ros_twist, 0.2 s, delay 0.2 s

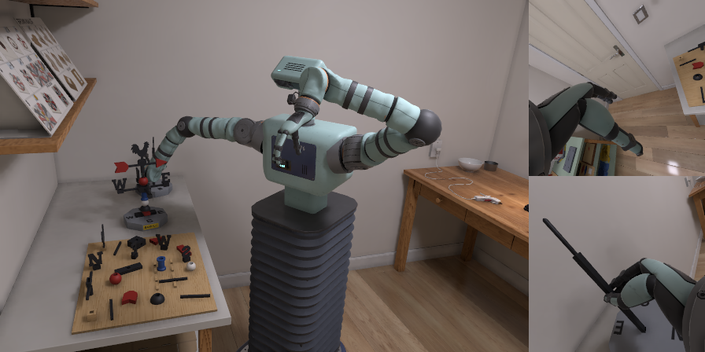R 42 -846 145, -21 -96 -16, -97 22 -7, 6, tips 14 29 105, 19 46 106, 3 48 105. L 421 199 502, 0 0 -100, -100 0 0, 81, tips 13 10 103, 18 -89 104, 3 -90 105. Base. Camera 1245 753 807, -75 -57 -34, -61 79 4

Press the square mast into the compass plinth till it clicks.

right_twist: {linear: {x: 0.018, y: -0.001, z: -0.002}, angular: {x: -0.06, y: 0.28, z: 0.04}}
right_gripper: {position: 0.000}
right_thumb: {thumb_x: 0.000, thumb_y: 0.000, thumb_z: 0.000}
right_index: {index_x: 0.000, index_y: 0.000, index_z: 0.000}
right_middle: {middle_x: 0.000, middle_y: 0.000, middle_z: 0.000}
left_twist: {linear: {x: 0.000, y: 0.000, z: 0.000}, angular: {x: 0.00, y: 0.00, z: 0.00}}
left_gripper: {position: 0.081}
left_thumb: {thumb_x: 0.000, thumb_y: 0.000, thumb_z: 0.000}
left_index: {index_x: 0.000, index_y: 0.000, index_z: 0.000}
left_middle: {middle_x: 0.000, middle_y: 0.000, middle_z: 0.000}
cmd_vel: {linear: {x: 0.000, y: 0.000}, angular: {z: 0.00}}
